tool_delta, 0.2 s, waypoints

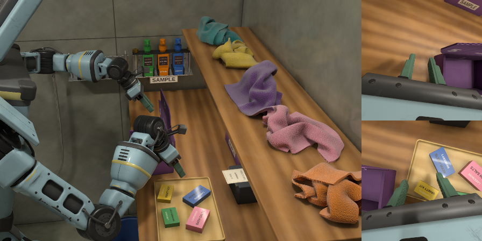R -11 829 1098, 38 90 24, 55 -1 -83, 64. L -117 821 1495, 60 80 -6, 8 -14 -99, 30. Base. Camera 937, 0 51 86, 100 -1 0

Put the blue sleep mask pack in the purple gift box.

R506544519507495488500 L499500500499500501500
